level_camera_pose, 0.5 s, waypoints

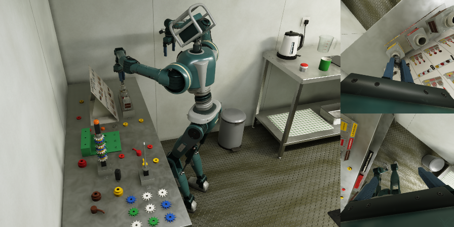R -7 805 2019, 0 100 0, 49 0 87, 110. L -356 965 1898, 0 100 0, -53 0 -85, 17. Base. Camera 1157, 0 56 83, 100 0 0
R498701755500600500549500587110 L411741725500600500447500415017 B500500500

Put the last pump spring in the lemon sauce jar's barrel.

L411743726500600500447500415009
